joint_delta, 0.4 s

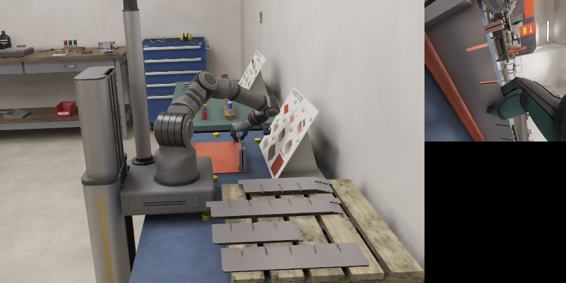R joints 107 -67 131 70 -90 -98 7, 299 446 857, -7 51 -86, -99 3 10, 0, tips 11 34 104, 19 44 105, 5 45 105. Torso joints 527. Base. Camera 140 -1302 1444, 3 95 -32, 100 -4 -3

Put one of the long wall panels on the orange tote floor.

R501491502498504504496501t500498500i500501500m500502500 B500500500
